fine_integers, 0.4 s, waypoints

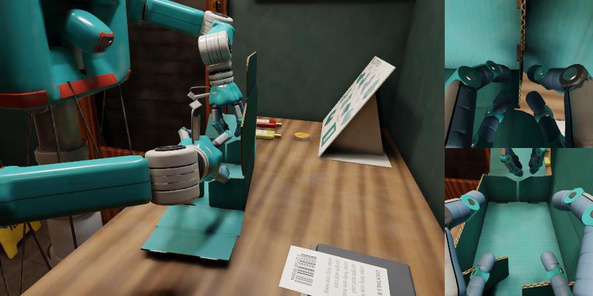R 423 -98 112, -1 97 -23, 72 -15 -68, 77, tips 0 -48 123, 48 0 123, 0 43 124, -46 0 124. L 434 103 96, 22 -1 -98, -72 68 -17, 25, tips 0 20 123, 19 0 123, 0 -19 123, -19 0 123. Base. Camera 563 -654 340, -19 92 -35, 98 20 1
42282,-9820,11199,-16928,-7234,-5564,7726,0,-4802,12288,4753,0,12298,0,4264,12386,-4557,0,12353,43426,10301,9578,-11772,26909,-1381,2524,0,1976,12268,1899,0,12267,0,-1888,12291,-1929,0,12288,0,0,0

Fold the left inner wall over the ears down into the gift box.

42221,-10260,9375,-17056,-7170,-5264,11182,0,-4741,12285,4789,0,12298,0,7932,11477,-8257,0,11453,42792,11626,14089,-13741,27457,-2584,3861,0,2724,12330,2747,0,12331,0,-2757,12329,-2771,0,12324,8,0,0
